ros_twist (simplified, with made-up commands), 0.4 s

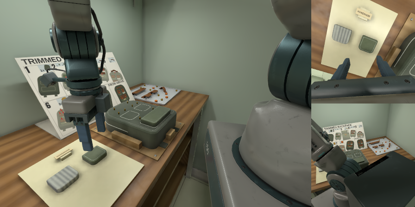R 450 -43 98, 0 -1 -100, 16 -99 1, 65. Base. Camera 239 214 324, 19 -90 -40, -98 -22 3

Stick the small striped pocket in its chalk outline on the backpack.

twist: {linear: {x: 0.102, y: 0.147, z: -0.071}, angular: {x: 0.01, y: -0.01, z: -0.98}}
gripper: {position: 0.065}
cmd_vel: {linear: {x: 0.000, y: 0.000}, angular: {z: 0.000}}
